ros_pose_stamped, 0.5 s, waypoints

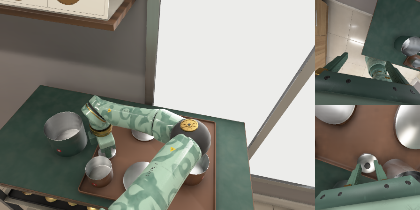R 490 -143 29, 0 -1 -100, -84 -54 0, 36. L 466 283 306, 0 0 -100, 0 -100 0, 110. Base. Camera 85 -332 712, 69 3 -72, 11 -99 6
right_pose: {position: {x: 0.4895, y: -0.1429, z: 0.0290}, orientation: {x: 0.877, y: -0.481, z: 0.003, w: 0.002}}
right_gripper: {position: 0.0364}
left_pose: {position: {x: 0.4655, y: 0.2826, z: 0.3064}, orientation: {x: 1.000, y: 0.001, z: 0.000, w: 0.000}}
left_gripper: {position: 0.1100}
base: {forward: 0.0000, left: 0.0000, turn_left: 0.000}

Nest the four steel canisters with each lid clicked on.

right_pose: {position: {x: 0.4894, y: -0.1435, z: 0.0293}, orientation: {x: 0.877, y: -0.481, z: 0.003, w: 0.002}}
right_gripper: {position: 0.0004}
left_pose: {position: {x: 0.4656, y: 0.2825, z: 0.3063}, orientation: {x: 1.000, y: 0.001, z: 0.000, w: 0.000}}
base: {forward: 0.0000, left: 0.0002, turn_left: 0.000}
